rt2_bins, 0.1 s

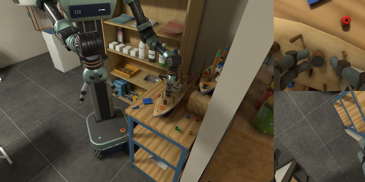R 615 -88 353, 0 0 -100, 0 100 0, 126, tips 0 -75 146, 12 74 147, -12 74 147. L 448 391 104, 4 -3 -100, -77 64 -4, 32, tips 0 25 145, 12 -25 146, -12 -24 146. Base. Camera 1148 -137 785, -73 30 -62, 38 92 0

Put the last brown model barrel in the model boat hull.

0 128 128 128 128 128 128 0 128 128 128 128 128 128 128 128 128 116 130 134 128 128 128 166 128 128 128 128 128 128 128 128 128 128 128 128
